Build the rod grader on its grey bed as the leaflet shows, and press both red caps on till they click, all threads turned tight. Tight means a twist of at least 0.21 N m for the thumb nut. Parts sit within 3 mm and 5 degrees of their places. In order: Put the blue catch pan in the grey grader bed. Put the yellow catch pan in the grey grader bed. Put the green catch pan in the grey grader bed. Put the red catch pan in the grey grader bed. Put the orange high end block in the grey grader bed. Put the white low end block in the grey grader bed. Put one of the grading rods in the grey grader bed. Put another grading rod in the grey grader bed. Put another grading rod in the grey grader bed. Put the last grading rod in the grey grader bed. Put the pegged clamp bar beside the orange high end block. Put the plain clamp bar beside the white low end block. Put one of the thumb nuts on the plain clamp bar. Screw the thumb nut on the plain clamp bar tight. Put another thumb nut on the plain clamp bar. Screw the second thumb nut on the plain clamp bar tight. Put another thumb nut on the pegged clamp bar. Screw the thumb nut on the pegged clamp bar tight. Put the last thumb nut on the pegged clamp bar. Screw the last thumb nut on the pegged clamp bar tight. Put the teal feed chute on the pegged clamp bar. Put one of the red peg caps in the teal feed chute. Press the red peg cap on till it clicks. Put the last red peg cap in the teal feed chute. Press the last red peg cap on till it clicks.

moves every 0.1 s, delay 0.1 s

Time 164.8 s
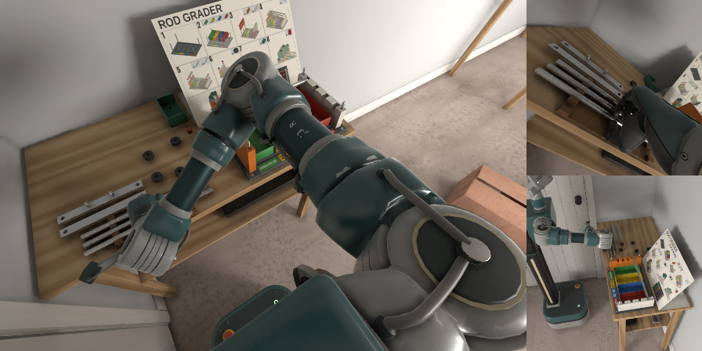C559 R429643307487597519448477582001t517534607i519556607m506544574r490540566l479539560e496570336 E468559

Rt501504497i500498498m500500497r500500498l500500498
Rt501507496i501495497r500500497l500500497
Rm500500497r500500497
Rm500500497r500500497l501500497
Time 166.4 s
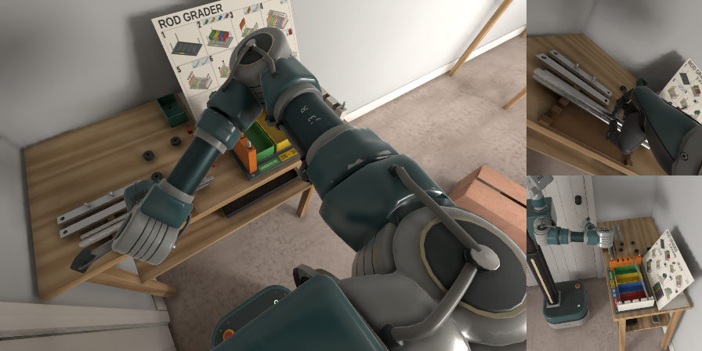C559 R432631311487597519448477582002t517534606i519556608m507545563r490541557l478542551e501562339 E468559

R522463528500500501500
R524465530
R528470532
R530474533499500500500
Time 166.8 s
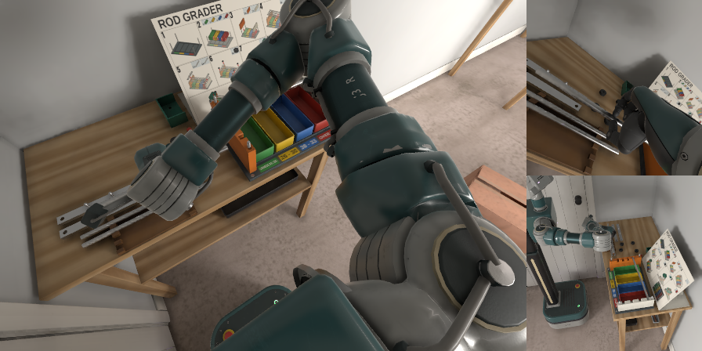C559 R444614326486597519448476582002t517534606i519557608m507545563r490543556l478542551e526547345 E468559

R533479534499500501500
R534482535
R536487535
R537490535500500501500
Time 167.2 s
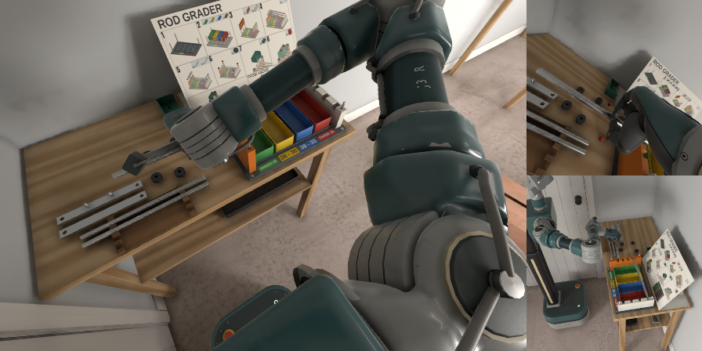C559 R457607339485597518449477583002t517534606i519557608m507545563r490543556l478542551e547543343 E468559

R538493535t501503499
R538494535500500501500
R538496535500499501500
R538498535t500505498i501495498
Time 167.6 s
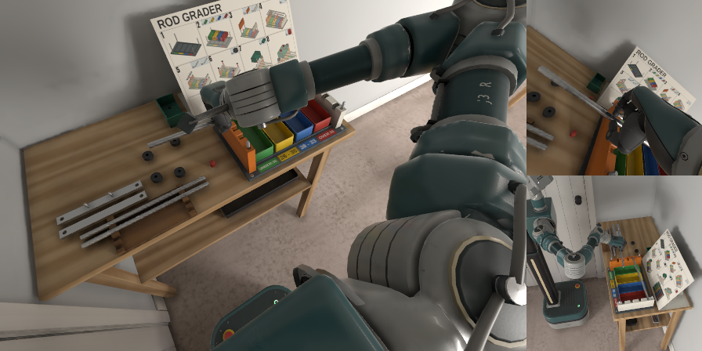C559 R475604357484597518448476582002t518534607i519556607m507545563r490543556l478542551e578546332 E468559

R537499536500500501500
R536500537500500502500
R537502537499500502500
R537504536
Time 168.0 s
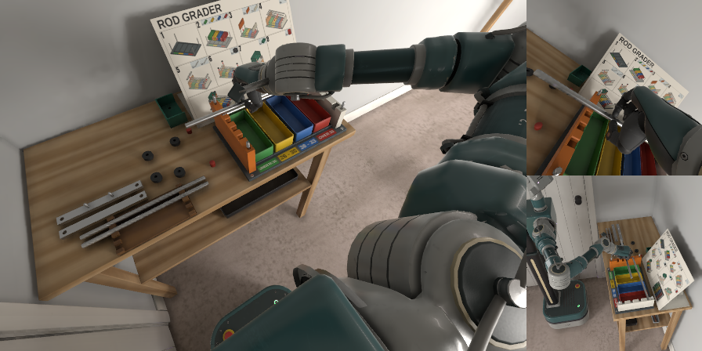C559 R490604372482597517448476582002t517534607i519556608m507545563r490543556l478542551e589550323 E468559

R534507535500500501500
R530510532500499501500
R523513524500500501500
R516514516500500501500
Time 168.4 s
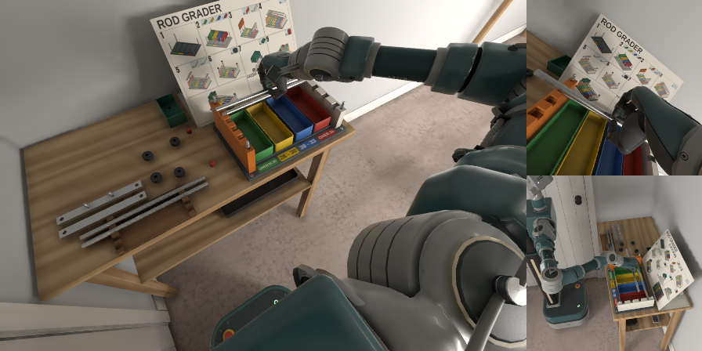C559 R504608387481597516448476582002t517534607i519556608m507545563r490543556l478542551e596553317 E468559

R508512507
R503509501
R500505498
hold
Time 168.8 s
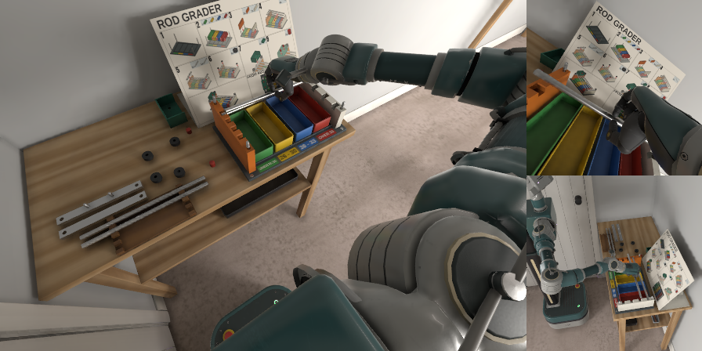C559 R507613390480597515448476582002t517534607i519556608m507545563r490543556l478542551e596554316 E468559

hold
hold
hold
hold
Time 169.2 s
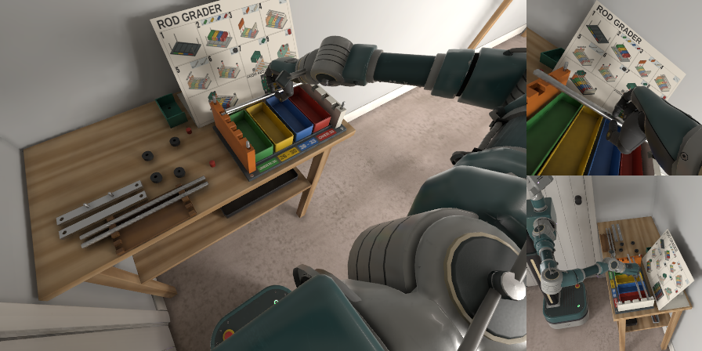C559 R507614390480597515448476582002t517534607i519556608m507545563r490543556l478542551e596554316 E468559

hold
hold
hold
R501503500e499498500
R502508500e498498501
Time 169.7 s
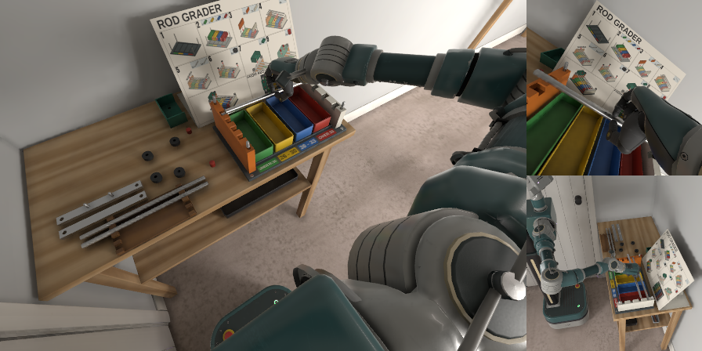C559 R507613390480597515448476582002t517534607i519556608m507545563r490543556l478542551e596554316 E468559

R501512500e497500502
R501515500e497501503
R500513499501500499500
R499510498
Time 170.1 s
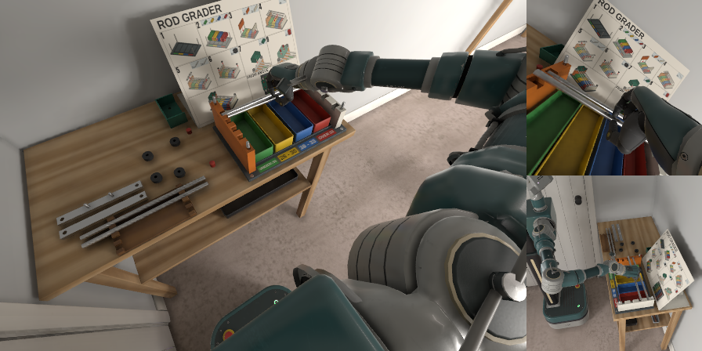C559 R508619391480597516448476582002t517534607i519556608m507545563r490543556l478542551e595554317 E468559

R496504497501500499500
R495501496
R496499496
hold
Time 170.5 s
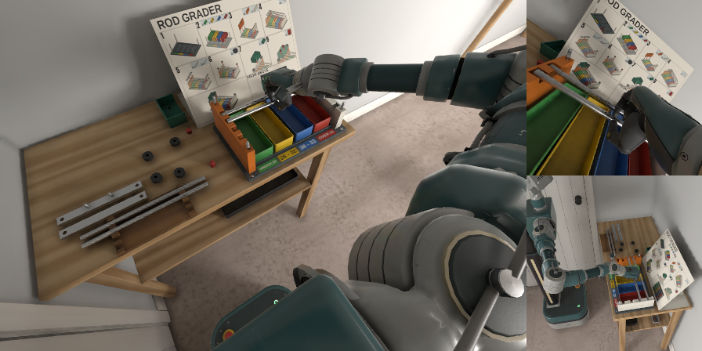C559 R507622390481597516448476582002t517534607i519556608m507545563r490543556l478542551e594554319 E468559

Rt501504498i501495496
hold
hold
R500500498
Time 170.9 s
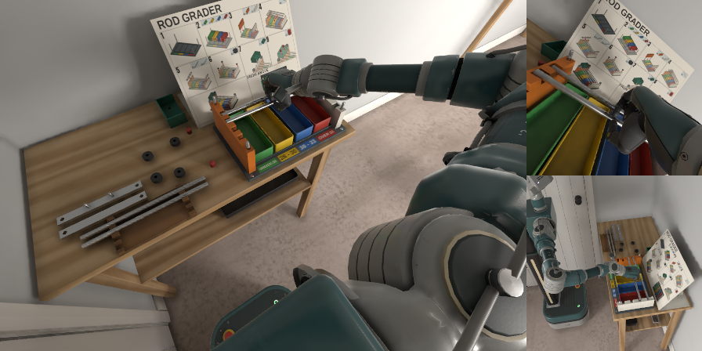C559 R507622390481597517448476582002t517534607i519556607m507545563r490543556l478542551e594554319 E468559

R500502498499500501500
R500504498499500502500
R500504498499500502500
R500503499
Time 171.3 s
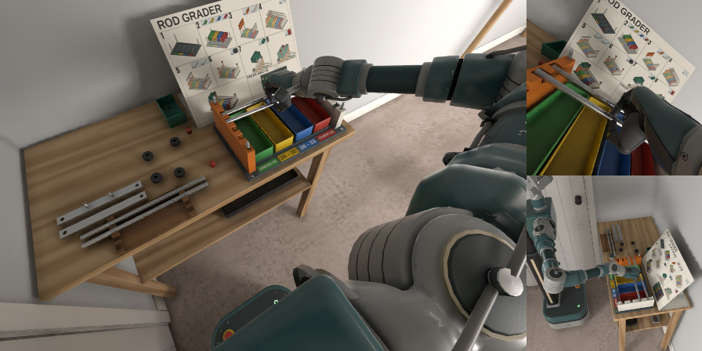C559 R507623390480597516448476582002t518534607i519556607m507545563r490543556l478542551e594554319 E468559

R500502499499500501500
R500501499
R500500499
hold
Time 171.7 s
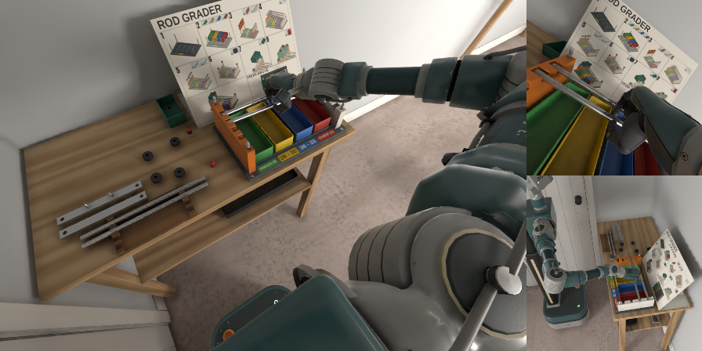C559 R507624390478597514448476582002t518534607i519556607m507545563r490543556l478542551e594554319 E468559

hold
Rt500502500i500498499
Rt500500501i500499500
Rt500499500i500501500
Rt500498500i500502500
Rt500497500i500503500
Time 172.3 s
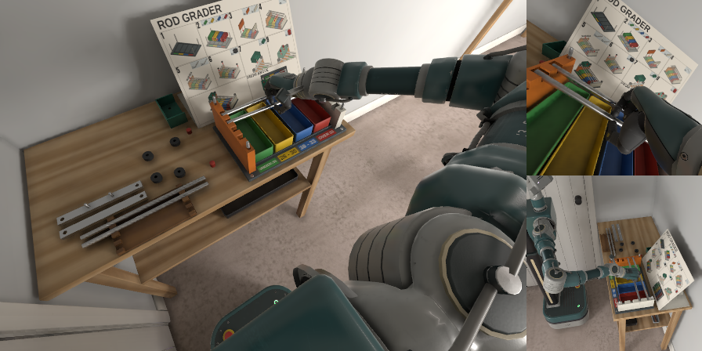C559 R507624390478597514448476582003t518533607i519557607m507545563r490543556l478542551e594554319 E468559

Rt500497500i500503500
Ri499505500m500499502r500499502l500499501
Rm500499506
Rt500500499i499504500r500498506l500498505
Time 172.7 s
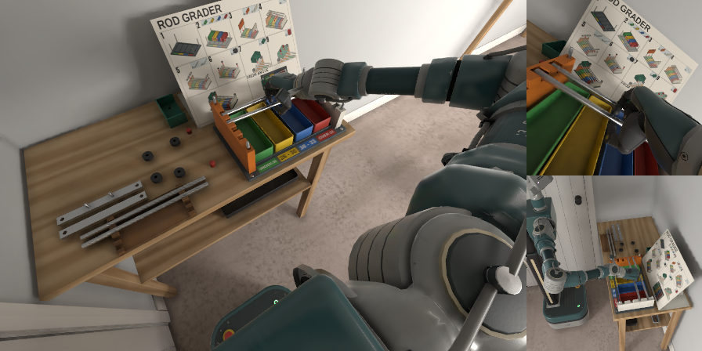C559 R507625390478597514448476582008t518530607i519562607m507544565r490542557l478541552e594555319 E468559

Rm500500506r500499504l500499504
Ri499501501m500500506
Rr500500502l501500502
Rr500500502
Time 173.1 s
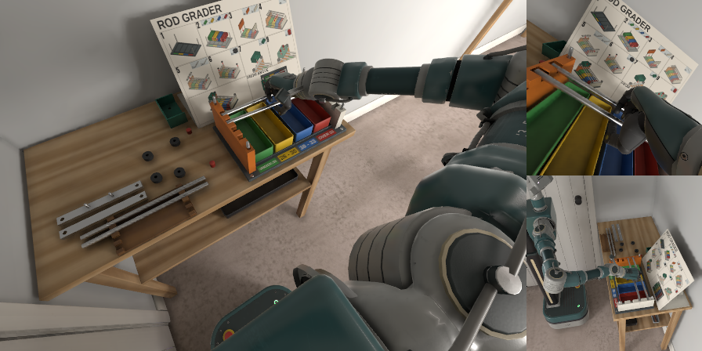C559 R507625390478597514448476582009t518530606i518564608m507544573r490541562l478540556e594554319 E468559

Rr500500502
Rr500500502l500500502
R499497498r500500502
R499492498r500500502
R498485496l500500501
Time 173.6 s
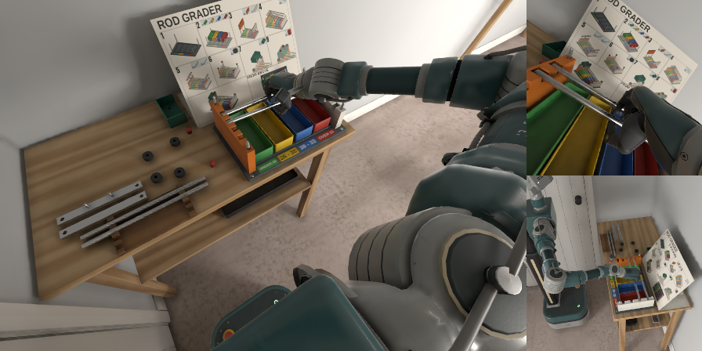C559 R507624390478597514448476582009t518530606i518564608m507544574r490541565l478539559e594554319 E468559

R494481493501500499500r500499501
R485481485502500498500
R474483475501501498500
R466487467501501498500
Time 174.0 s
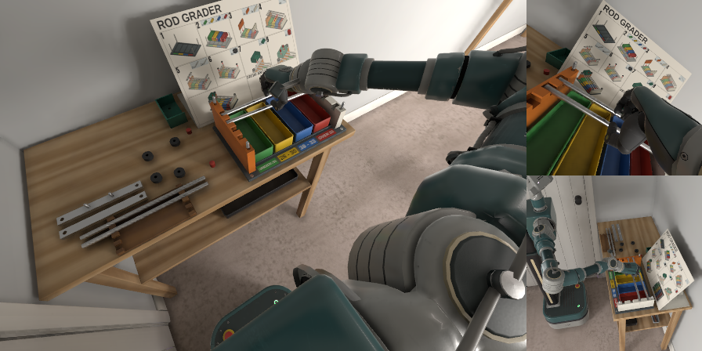C559 R502616386480597516448476582009t518530606i518564608m507544574r490540566l478539559e595554318 E468559

R462493463
R461497462500500499500m500500501
R461499462500500499500
R460501462501500499500
